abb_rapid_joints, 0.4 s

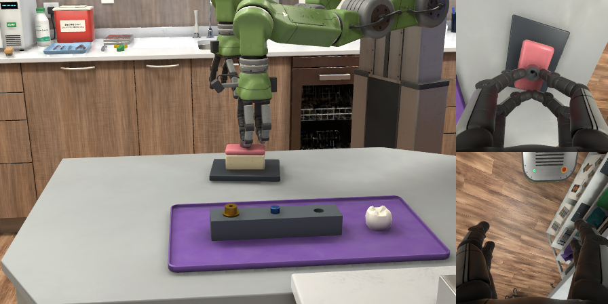R joints -9 -55 88 80 119 149 39, 357 -152 107, 0 0 -100, 0 100 0, 126, tips 18 -74 147, 18 74 147, -18 74 147, -18 -74 147. L joints 3 -23 96 26 42 -122 111, 493 222 78, 0 0 -100, -31 -95 0, 17, tips 18 17 146, 18 -16 145, -18 -5 141, -18 6 141. Torso joints 785. Base. Camera 1099 1287 449, -43 -85 -31, -89 46 -1
T_ROB_R: MoveAbsJ [-9.3,-54.9,88.0,79.9,119.3,148.7,38.6], vmax, fine, tool0;
T_ROB_R: g_MoveTo 126.1;
T_ROB_R: Set_thumb [18.4,-73.8,146.7];
T_ROB_R: Set_index [18.4,73.6,146.7];
T_ROB_R: Set_middle [-18.4,73.6,146.7];
T_ROB_R: Set_ring [-18.4,-73.6,146.7];
T_ROB_L: MoveAbsJ [3.4,-23.4,96.1,25.6,42.0,-121.7,110.6], vmax, fine, tool0;
T_ROB_L: g_MoveTo 16.8;
T_ROB_L: Set_thumb [18.3,16.6,145.6];
T_ROB_L: Set_index [18.4,-16.1,145.4];
T_ROB_L: Set_middle [-18.4,-5.3,141.0];
T_ROB_L: Set_ring [-18.4,5.7,140.9];
Set_torso [785.1];
Set_base [0.0,0.0,0.0];

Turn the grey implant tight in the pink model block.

T_ROB_L: MoveAbsJ [4.3,-20.5,91.6,28.7,43.7,-124.6,81.8], vmax, fine, tool0;
T_ROB_L: g_MoveTo 1.6;
T_ROB_L: Set_thumb [18.3,-2.2,137.6];
T_ROB_L: Set_index [18.4,9.8,133.5];
T_ROB_L: Set_middle [-18.4,8.5,135.1];
T_ROB_L: Set_ring [-18.4,-8.2,135.0];
